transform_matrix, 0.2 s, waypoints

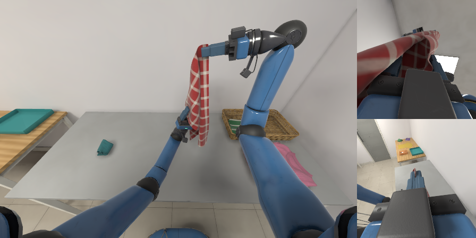R 565 -91 1501, 25 95 -21, 97 -23 9, 2. L 579 -76 1237, -2 -39 92, -30 88 37, 66. Base. Head 0 42. Camera 114 0 1601, 74 0 -67, 0 -100 0
right matrix: -0.035 0.969 0.246 0.565 0.223 -0.232 0.947 -0.091 0.974 0.088 -0.208 1.501; gripper: 0.002
left matrix: 0.955 -0.297 -0.016 0.579 0.267 0.880 -0.392 -0.076 0.131 0.370 0.920 1.237; gripper: 0.066
base: 0.000 0.000 0.000
head: 0.000 0.734

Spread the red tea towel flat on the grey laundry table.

right matrix: -0.036 0.969 0.245 0.561 0.223 -0.232 0.947 -0.090 0.974 0.089 -0.208 1.501; gripper: 0.000
left matrix: 0.968 -0.251 -0.025 0.580 0.221 0.893 -0.391 -0.072 0.121 0.373 0.920 1.240
head: 0.000 0.736
